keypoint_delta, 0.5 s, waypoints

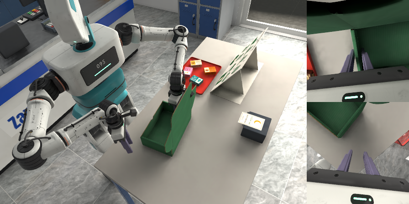R -219 896 509, 14 98 -11, 9 -12 -99, 40. L 25 1004 785, 1 100 2, -46 2 -89, 24. Base. Camera 1818, -9 75 65, 99 12 0

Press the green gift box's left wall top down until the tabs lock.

R500500500 L500425500
